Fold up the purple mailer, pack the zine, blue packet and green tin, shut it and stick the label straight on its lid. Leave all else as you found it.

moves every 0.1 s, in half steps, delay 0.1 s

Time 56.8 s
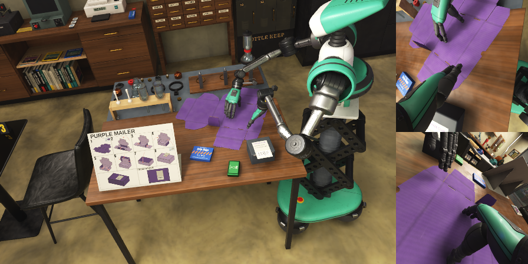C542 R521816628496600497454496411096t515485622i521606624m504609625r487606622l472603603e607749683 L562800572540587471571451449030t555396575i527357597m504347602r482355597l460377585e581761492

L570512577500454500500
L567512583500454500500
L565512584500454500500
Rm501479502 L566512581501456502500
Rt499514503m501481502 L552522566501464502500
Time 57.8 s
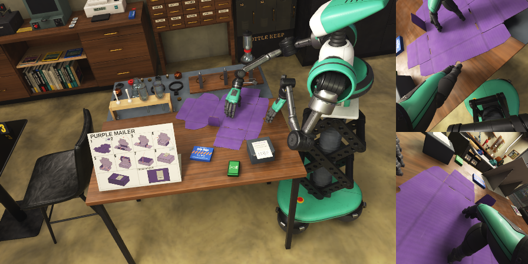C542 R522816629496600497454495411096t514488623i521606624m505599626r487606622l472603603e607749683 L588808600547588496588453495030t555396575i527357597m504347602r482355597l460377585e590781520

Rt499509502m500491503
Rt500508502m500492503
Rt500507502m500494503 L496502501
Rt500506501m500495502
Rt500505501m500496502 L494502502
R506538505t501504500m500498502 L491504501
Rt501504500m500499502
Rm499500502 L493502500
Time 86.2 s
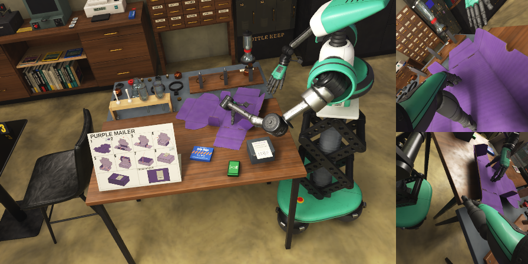C542 R598812675515598514427520435028t556604575i526640601m504653602r483642601l461621588e674718710 L517817616500600504479503402096t515512623i521394624m504393626r487393622l472396602e561760528

R467508457499502498500
R464504467 Lm497498500
R476500483
hold
hold
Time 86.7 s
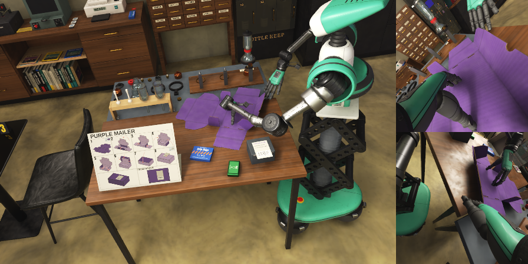C542 R592814665516598513426521436028t556604575i526640601m504653602r483642601l461621588e668724711 L517817617500600503479503402096t515512623i521394624m504393625r487393622l472396602e561760529

Lt501491502
Lm497498501
hold
R494504505 Lt501491502
R492506506
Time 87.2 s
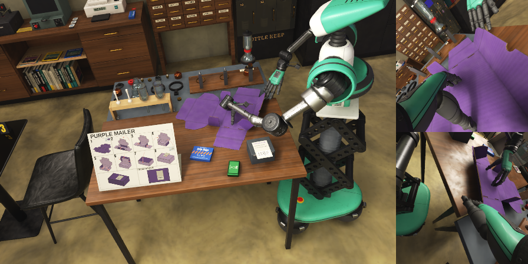C542 R592813665515598513426520436028t556604575i526640601m504653602r483642601l461621588e668724711 L517817617499600503479502402096t515513623i521394624m504393625r487393622l472396602e561760529

Lt501491503
hold
Lm497498502
hold
R491496504502500499500
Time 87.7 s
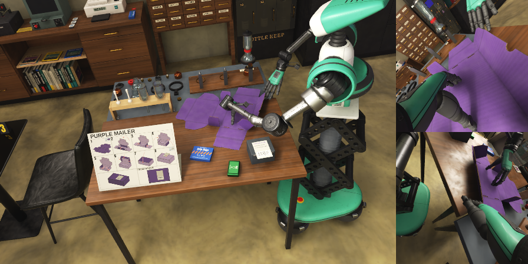C542 R592814665515598513426520436028t556604575i526640601m504653602r483642601l461621588e667725711 L517817617500600503479503402096t515512623i521394624m504394625r487393622l472396602e561760529

R478476504505504494500
R465458506509508489500
R457452506511508485500
R455454503512508482500r499503495e444510504 Lm498498500
R452456495513510481500r499504494e428516500
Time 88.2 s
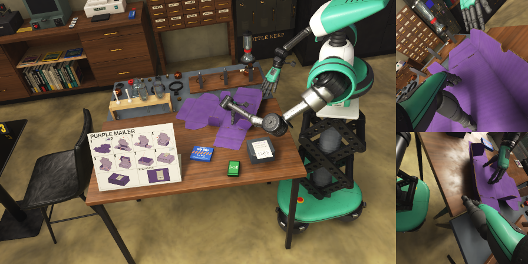C542 R587806666522596518425529441028t556604575i526640601m504653602r483642602l461621588e662726712 L517817617500600503479503402096t515512623i521394624m504394626r487393622l472396602e561760529

R449460490516512478500r499504493e419520497
R447466481515512477500r499505493
R445468475515512477500r499504493
R447472467515512477500m500502498r500500499
R452476461515512477500
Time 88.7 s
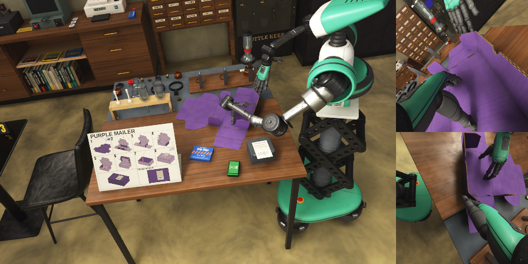C542 R576796663543586527427551454027t556604575i526640601m504652604r482644599l461621588e641731710 L517817617499600503479503402096t515512623i521394624m504393625r487393622l472396602e561760529

R462482454512512476500m500502497r500499500
R472490447511512477500i501504494r500504495
R484500443507512483500i502506493m500500499
R496510444505512489500i504506492m500500501 Lm497498502
R510520449501510494500i504505493m500500501
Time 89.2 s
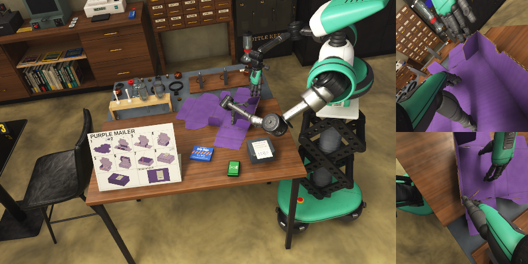C542 R569791650562572530435569469028t556604575i524640601m504654601r483642602l461621588e618735700 L517817617499600503479503402096t515512623i521394624m504393625r487393622l472396602e561760529

R522528455500510497500i503504493
R528536463499508498500i503504493r500499500
R525536473i502503494r499503496 Lt500492502
R514524485499502498500i502502494
R498504504499500498500e500494503
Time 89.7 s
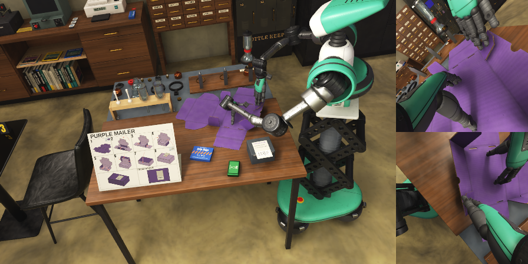C542 R575797639566571526434571475030t556604575i526643597m504654602r483640603l461621588e616740696 L517817617500600503479503402096t515512623i521394624m504394626r487393622l472396602e561760529

R478476531499494498500i503501496m500501499
R468450555498488501500i502501497m500499500r500503496l500499500 Lm497498500
R475430565498486504500i501500500m500499500r500499500
R488426565496486505500i499499503r500503496
R495438572495482506500i498498505l499504495
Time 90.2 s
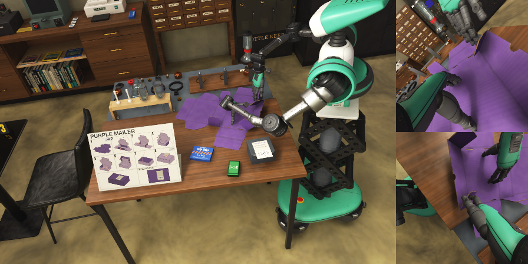C542 R572789647563572529434569470030t556604575i529645591m504653602r483641602l461619590e618735700 L517817617500600503479503402096t515512623i521394624m504394625r487393622l472396602e561760529

R500464582494478509500
R500498593493472510500
R503526604493466510500
R502538609491462511500
R504542608492462513500r500499500
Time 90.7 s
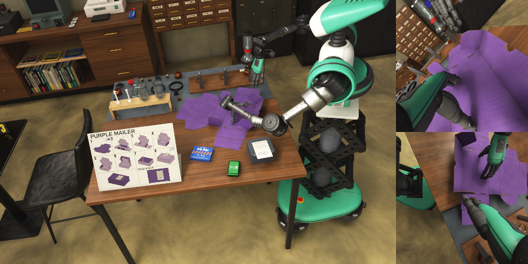C542 R572782669549579537437561452029t556604575i527644596m504653602r483642601l461620588e633729708 L517817617499600503479503402096t515512623i521394624m504394625r487393622l472396602e561760529

R506546604492464513500r500503496e568484515
R509550602494466512500 Lm498498502
R511554601493466510500
R510560593493468510500
R508574573496476508500 Lt501491502
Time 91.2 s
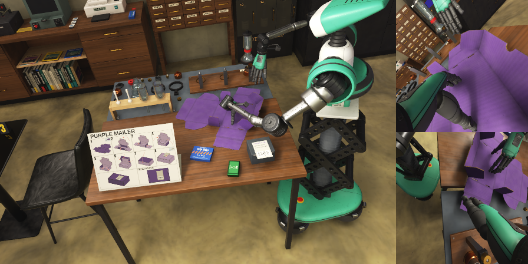C542 R574794696526586544450551430029t556604575i527643596m504653602r483642602l461620588e651726712 L517817617499600503479503402096t515512623i521394624m504393625r487393622l472396602e561760529

R505574548496484505500
R499548523
R496518508
Lt501490503m497498501
hold
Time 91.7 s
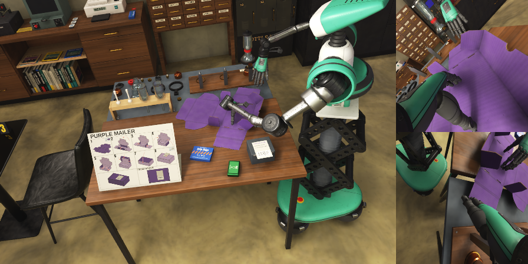C542 R576807707517588544457547423029t556604575i527643596m504653602r483642601l461620588e654728712 L517817617500600503479503402096t515513623i521394624m504394626r487393622l472396602e561760528

Lt501489503m497498500
hold
hold
R497526502
R497546500
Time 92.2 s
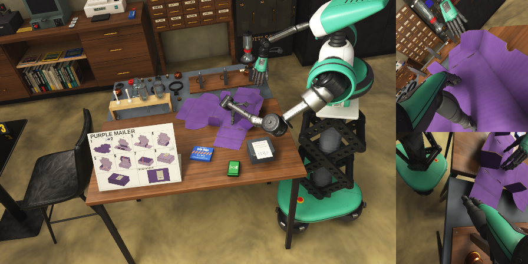C542 R576807706517588544457547423029t556604575i527643596m504653602r483642601l461620588e654728712 L517817617499600503479502402096t515512623i521394624m504393625r487393622l472396602e561760529

R492538481
R484514467m500499502 Lt501490502
R485502472492500506500m500501500
R492502489483500510500m501505495 Lt501491502m497498502
R498506501470498517500m501510491
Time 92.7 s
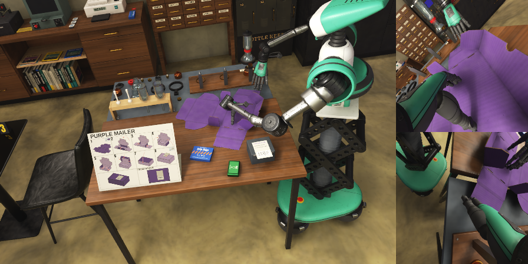C542 R575813703516589543456546423024t556604575i527643596m503642613r483642601l461621588e652731711 L517817617499600503479502402096t515513623i521394624m504394625r487393622l472396602e561760529

R500512503461498521500m502512488 Lt500492502
R499522506456498524500m502515486 Lt500493501
R498526504456498524500m503516484 Lt500494501
R494522499459498522500m503518482 Lt500495501
R490512493467498519500m504518480
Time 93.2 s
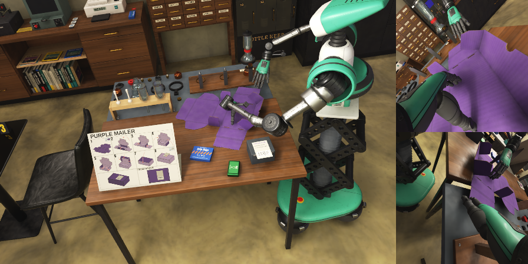C542 R576818704500599514451512414024t556604575i527643596m503641614r483642601l461621588e658731711 L517817617499600503479503402096t515513622i521394624m504394626r487393622l472396602e561760528

R488500487476498515500m504519479
R487490485484498509500m503514481
R488482487i499498502m502512482
R490478485i498496506m501511483 Lm497497500
R488476484500500500500i498494508
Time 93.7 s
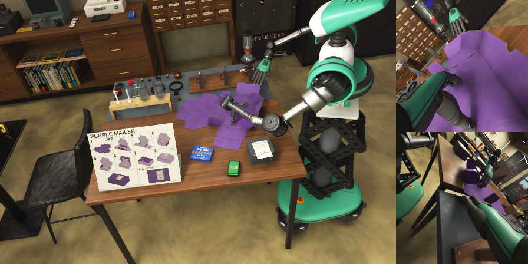C542 R574817702489599495451490414032t556604575i528648590m505654601r483642601l461621588e659732711 L517817617499600503479503402096t515512622i521394624m504394626r487393622l472396602e561760529

R486476481498500501500i498492510m501509486 Lt501496501
R475478471492498503500i498491511m501507490 Lm498498501
R463480462486498508500i497490513m501507490
R456476463484500509500i499497504m500502497e483504500
R456468465486500508500i500501499m499501500r500499500
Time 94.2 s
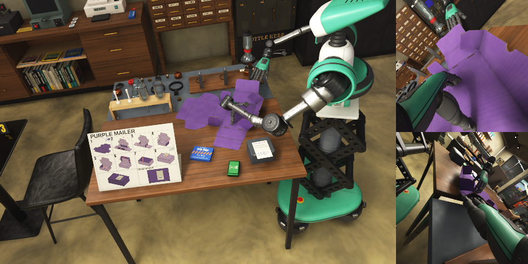C542 R570810695486598489452483414033t556604575i526641599m506661591r483642601l461621588e659732711 L517817617499600503479503402096t515512622i521394624m504394625r487393622l472396602e561760529

R454466467489500505500i501503497m498500501r499503496 Lt501495501
R456472463491500504500
R455478461491500504500m498501499
R455482461491500504500m498500500
R455486458491500504500m498499502r500503496
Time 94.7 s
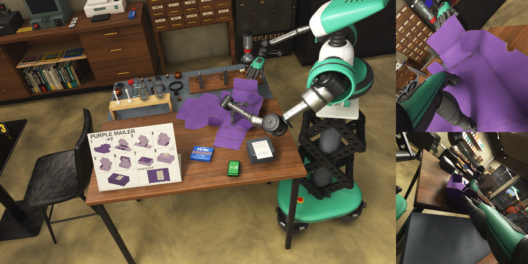C542 R560802685480596479453472416033t556604575i527644597m505661592r482642602l460621588e654733711 L517817617499600503479503402096t515512622i521394624m504393625r487393622l472396602e561760529

R459488463492502503500m499498503 Lt502496501
R475488503502502499500m499497504
R495484548513500493500m500497504
R504478571517500490500m500497504
R501474566518498487500m500496505l500499500
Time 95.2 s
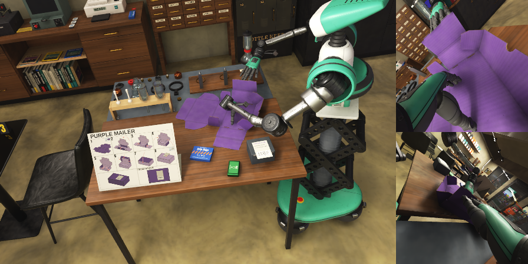C542 R553798682479595478453471417032t556604575i527644597m504657597r483642601l460621588e650734710 L517817617499600503479503402096t515512623i521394624m504394625r487393622l472396602e561760529

R483462552519498486500m500496504e475476503
R464450536522496482500m500497503
R452442529522496482500m501500500l499504495
R454446525520496483500
R470464517515498490500
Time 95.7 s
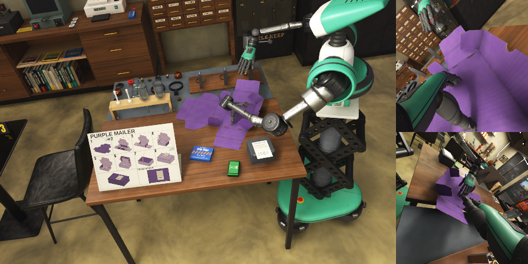C542 R549786695492600496453493412029t556604575i527644597m504652603r483642601l461619590e642729710 L517817617499600503479503402096t515512622i521394624m504394625r487393622l472396602e561760529

hold
hold
hold
R495504503
hold
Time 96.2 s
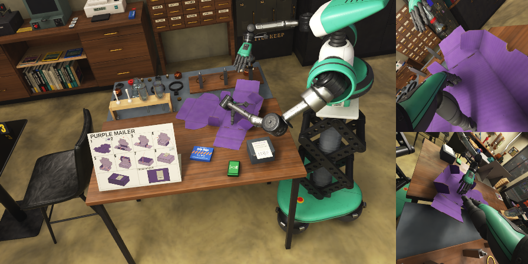C542 R546781697497600502453500412030t556604575i527644597m505653602r483642601l461620588e637728710 L517817617499600503479503402096t515512622i521394624m504394625r487393622l472396602e561760529

hold
hold
Lm497497501
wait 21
Lt501496500
hold
hold
hold
hold
hold
hold
hold
Lm497498501
hold
hold
hold
Rt501499500i500499501
Rt515486508i499492508m500496505r500499500l500499500
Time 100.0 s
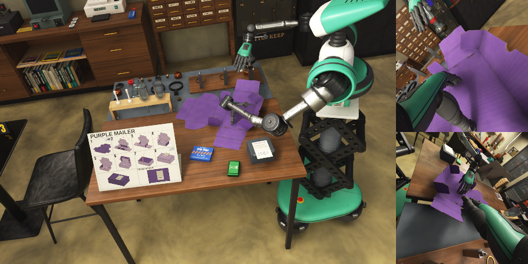C542 R546781697497600502453500411030t556604575i527644597m505653602r483642601l461620588e637728710 L517817617499600503479503402096t515513622i521394624m504393625r487393622l472396602e561760529

Rt522459526i499483516m501485513r501464518l501487509
Rt506430542i498475520m501468520r505417506l509448513 Lm497499501
Rt466412542i498475516m502464517r507408470l516424487
Rt445424525m501470509r505441446l515439461
Rt454457508i499488506l514474462
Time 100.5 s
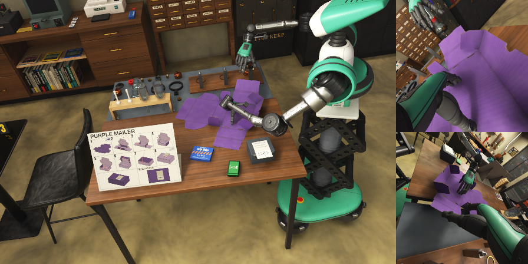C542 R546781697497600502453500411069t566536617i525618619m506623622r487559608l466564601e637728710 L517817617499600503479503402096t515513622i521394624m504393625r487393622l472396602e561760529

Rt477477497l505497480
Rt490490497r500500496l501499495
Rt493495498r500500498l500500497
R489502495500498500500t495507500i500491501m500494500l500501498 L502528499t500485503i500509501m499505500r500505500l500503502
R476498480501496504500t497514501i500485501m500489500 L502518499t500480503i500514501m500511500r500511500l501508504
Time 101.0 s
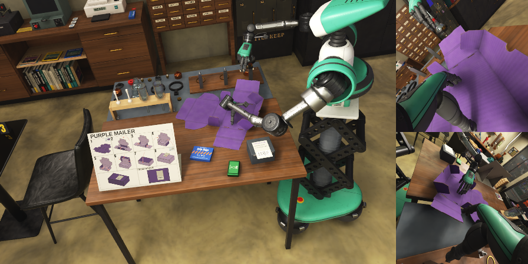C542 R546781697497600502453500411096t518488623i524606624m506607625r490540567l479538562e637728710 L517817617499600503479503402096t515513622i521394624m504393625r487393622l472396602e561760529

R465494468500496507500t499515501i500486500m500487500 L503504500t500479503i500514501m500513501r500511500l501509505
R462492464501496509500t500513500i500488500m500487500 L500492500i500513500m501514501r500511500l500508504
R463492462503496508500t500513500i500487500m500488500 L502488499499496498500t501485501i500512500m500513501r500511500l500509503
R466496460504496509500t500514500i500487500m500488500 L506488498500490500500t500491500i500511500m500512500r500511500l500511502
R466498460503496510500t500506500i500493500m500488500 L509492496500484500500t500493500i500510500m500512500r500511500l500511501
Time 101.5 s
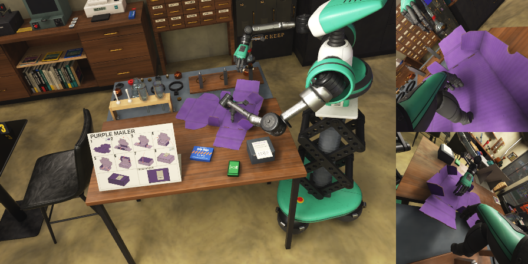C542 R538780690491600503457499410063t515509624i523584625m506588625r490540566l478539560e633729708 L517815617501600500480500402066t515493625i521415625m504408625r488410622l472408608e561759528

R468500462501496509500t500503500i500495500m500490500e477500492 L510496497500482500500t500493500i500505500m500512500r500512500l500511500
R466500463503496508500t500502500i500497500m500495500 L509496496500482500500t500499500m500501500r500506500l500505500
R466500463504496509500t500503500m500497500 L510498497500484500500t501486498i500509499m500503499r500504500l500503500
R465502461503496510500t500501500m500499500 L510498497497484500500t500499500i500502500m500505500l500501500
R465504461501496509500t501509499i500495500m500495499r500500499l501500498 L510496497497482500500t500498500m500505500
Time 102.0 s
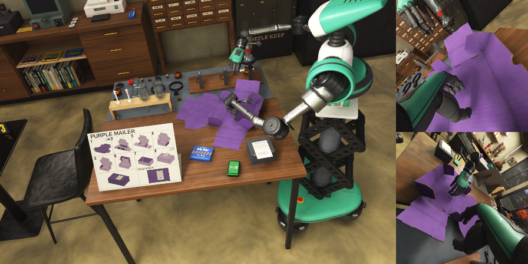C542 R529779679483598506460498408043t515517624i523575625m506575625r490540566l478539560e627729706 L520814616500600500495500400046t515483624i521426625m504419625r488423622l472422609e562761523

R466506463501496509500t500501500i500499500m500499500r501500500l501500500 L510496497500482500500t500501500i500498500m500499500
R466504460503496510500i500501500m500501500 L509498496500484500500t500499500i500499500m500501500
R468506462504496509500r500500501 L510498497499484498500t500500501m500502500
R468510462503496508500t500499500 L510496497497482500500t500501500
R467516465501496509500 L509498496498482501500
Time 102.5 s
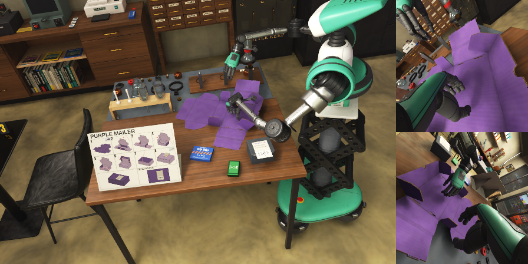C542 R519781669475597507464497407040t515519624i523574625m506574625r491540566l479539560e620732702 L522813615501600499511499401040t515480624i521426625m504424625r488424622l472423609e564761519

R470522465501496509500e477508482 L509498496500482500500e504498485
R472528468503498508500e477508482 L510500497499484498500
R476532473503498508500e480512482 L509504499500488500500
R484538482 L506514498500492500500
R494544492 L502522499
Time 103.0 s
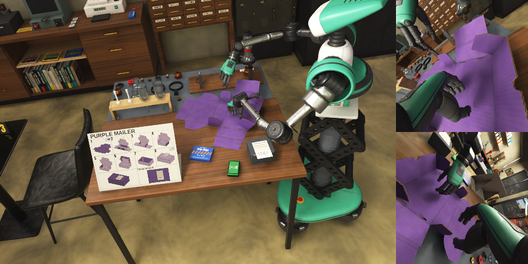C542 R511787661468595508466497406040t515519624i524574625m506575625r490540566l479539560e613734697 L525813614501600498525498403040t515481624i521426625m504426625r488424622l472423609e565762516

R499540498 L500522500
R500524500
L502506499
Li500498500
hold
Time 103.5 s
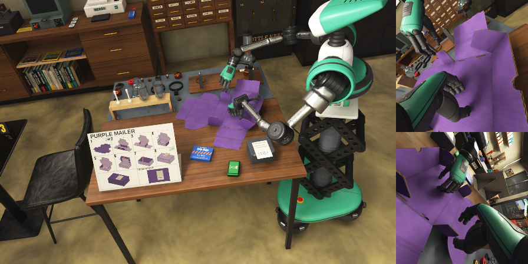C542 R510794660467594508467497406040t515519624i524574625m506575625r490540566l479539560e612738695 L525816614501600498527498404039t515481624i521427625m504427625r488425622l472423609e566763516

Li501498501m500499501
Lm500498501
R503496500 Li501497501
R503496498
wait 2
Li500496500
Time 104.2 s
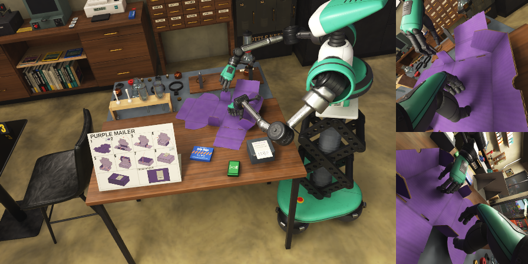C542 R511794659467594508467497406040t515519624i524574625m506575625r490540566l479539560e613738695 L525816614501600499527499404040t515481624i521426625m504426625r488425622l472423609e566763516

hold
L502510499
L502514499
L500520497m500497501
L500526497
L500530497
L500534497t500499501
Li500496501
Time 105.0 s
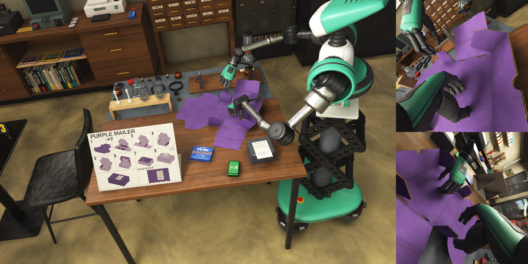C542 R511793659467594508467497406040t515519624i524574625m506575625r490540566l479539560e613738695 L525816614500600499527499404040t515482624i521426625m504427625r488425622l472423609e566763516

L502536496m500496502
Lt500498501m500495502
R497502502
Lt499497500
R492510503500500500500t500505500i500495500m500496500 Li500495501
R485522506501500502500 L502538496m500494501
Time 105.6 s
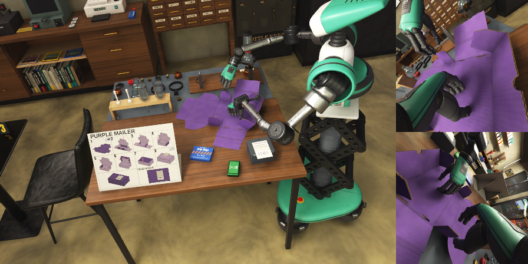C542 R511793659467594508467497406040t515519624i524574625m506575625r490540566l479539560e613738695 L525816614500600498527498404040t515482625i521427625m504427625r488425622l472423609e566763517

R482530506m500496500
R483534507t500504500i500496500m500496500 Lt499497500
R485536506m500496500 Lt499496500m500495502
R484536504i500499500m500499500l500500499 Li500494502
R485528503t501512497i499494499m500495499r500500498l500500498
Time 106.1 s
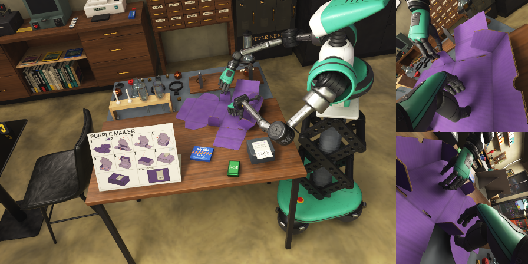C542 R508801660466594509467497406026t515526624i523567625m506568625r490540566l479539560e610741692 L525816615500600499527499404041t515482624i521427625m504425625r488425622l472423609e566763517

R491516504t500502500i500499500m500499500r500500499l500500499
Rt501509498i500495499m500495499r500500498l500500499 Lt499495500i500493501
Rt499495502i501502501m500501501r500500501l500500501 Li500492501
Rt499495501 Lt499495500
Lm500497501
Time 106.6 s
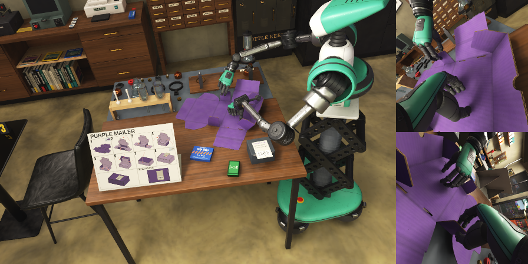C542 R507803661466594509467497406018t516531624i524564625m506565625r490540565l479539559e609742690 L525816615500600500527500404041t515482625i521427626m504425626r488425622l472423609e566763516

R494504502i500501500 Lt499494499i500492500
R491506501
R490506503 Li500491500
Lm500498502
hold
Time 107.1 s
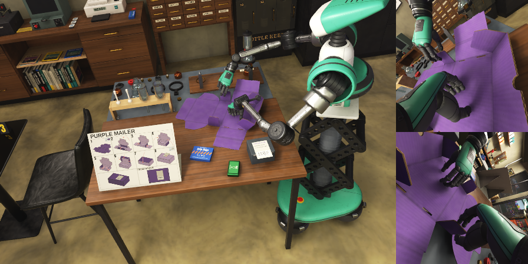C542 R507804661466594509467497406024t515527624i524566626m506566625r490540566l478539560e609743689 L525816614500600499527499404042t515482624i521426625m504424625r488425622l472423609e566763517

Lm500499502
Lt499493500
Rt500505500i500494500m500495500 Li500495501
hold
Rt500505500i500494500m500495500 Lt499492500i500497501
Rt500504500i500494500m500495500
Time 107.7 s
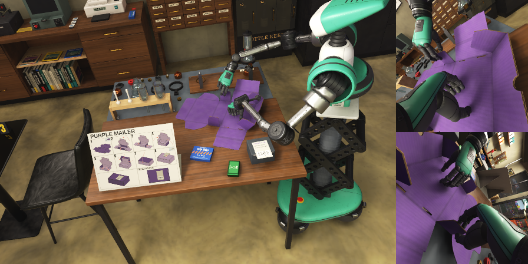C542 R507803661466594509467497406015t515531624i524561626m506562625r490540566l478539560e609743689 L525816615500600499527499404043t515482625i521423626m504425625r488425622l472423609e566763517

Rt500504500i500494500m500495500 Li500498500m500499501
Rt500504500i500494500m500495500 Lt499491499
Rt500504500i500494500m500495500 Li500499500
Rt500504500m500495500
Rt500505500m500495500 Li500500501
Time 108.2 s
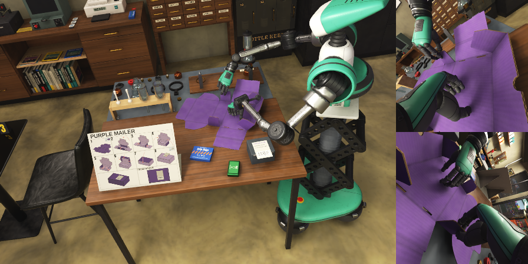C542 R507803661466594509467497406002t515537625i524553626m506554626r490540566l478539560e609743689 L525816615500600499527499404043t515482625i521423626m504425625r488425622l472423609e566763517

Rt501509497i498493498m500496498r500500499l500500499 Lt499490498i500501500
Rt502521491i496488494m499492494r500500497l500500497 Lm500500501
Rt504530485i495483492m499487491l501500497 Li500502500
Rm499488492r500500497
Rt504529486i496483492m501487493r500500497l501501498 Lt499488498
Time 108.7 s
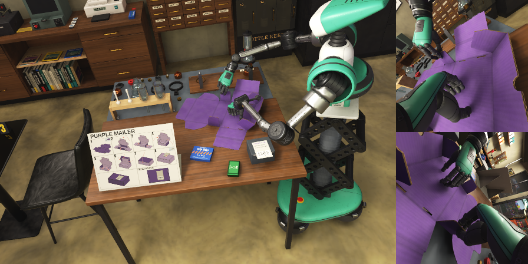C542 R507804661466594509467497406000t515539624i523552626m503551624r490540563l479539557e609743689 L525816615500600499527499404043t515483624i521423625m504425625r488425622l472423609e566763517

Rl501501498 Li500503500
Rr500500497l500500498
Rr500500497l500500498 Lt500492499
R500500500 Lt500493500i500503500
R512494496503500500500r500501498l500501498 Lt500494500
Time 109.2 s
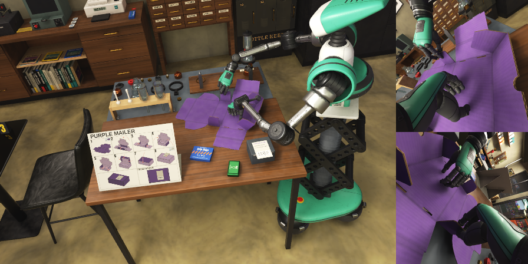C542 R507804661466594509467497406000t514539624i523551626m501551624r490540559l479540554e609743689 L525816615500600500527500404038t514478623i521424625m504426625r488425622l472423609e567763516

R523490491504500502500e525486529 L503540493t501495500m500498501
R528490487504500502500 Li500504500
R529492486502500503500t504530485i495483492r500501499l500501499 Lt501496500
R533496484502500503500
R534500483504500502500 Lt501497500i500504500
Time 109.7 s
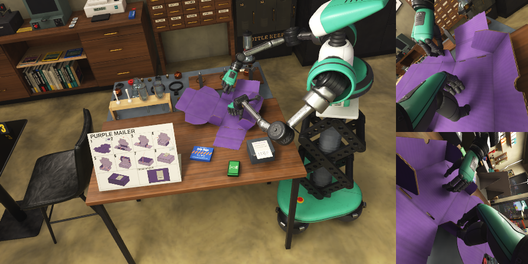C542 R512801658462592512467498406000t513538624i526550625m502550623r490541557l478542552e614740695 L525816615500600500527500404037t515478624i521425625m504427625r488425622l472423609e566763517

R536504482503500500500m503489495r499501499l500500499 L503540490m499497501
R536508482503500500500 Li500504500
R537512483503502500500 Lt501498501m499496502
R536516482503502500500t506531485i491484492m500492496r500501499
R536522482501500502500 Lt501499501i500505500
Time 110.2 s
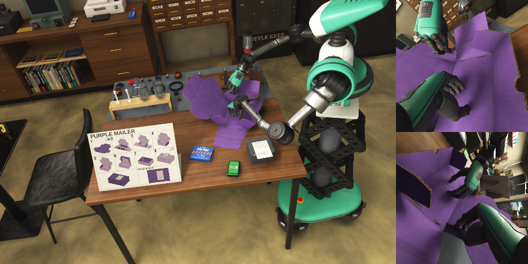C542 R521800655458589516465500406000t512538624i527549625m506550624r490542556l478542551e622739700 L525816615500600500527500404037t515478624i521425626m504427625r488425622l472423609e566763517

R534526483501500502500t508531485i492483492 Lm500496501
R533530484501502502500e519500509 Lt501500501
R528532485501502502500t510531485m501490495 Lt501501500m500495501
R525536487501502502500 Li499505499
R522536489 Lt502502500
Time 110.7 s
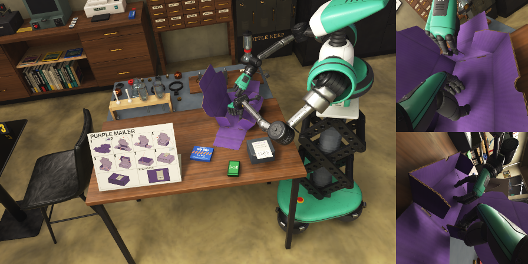C542 R528804651453587518464500407000t511539624i523551626m507551624r490543556l478542551e628739703 L525816615500600500527500404038t515478624i521425626m504426625r488425622l472423609e566763517

Rm498492496 Lt502502501
hold
Lt502503501
Lt502504501i500505500
R500514500t510530485m498491496 Li500504500
R500518500 Lt502505501
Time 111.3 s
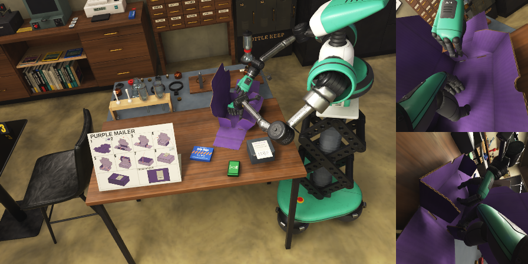C542 R530806650453586518463500407000t512539624i523551626m507551624r490543556l478542551e629740704 L525816615500600499527500404037t515478624i521427625m504425625r488425622l472423609e566763517

R500522500
R498522501
R497520502500500497500 Lt502506502i500503500
R495520503
R495520503 Lt503507502
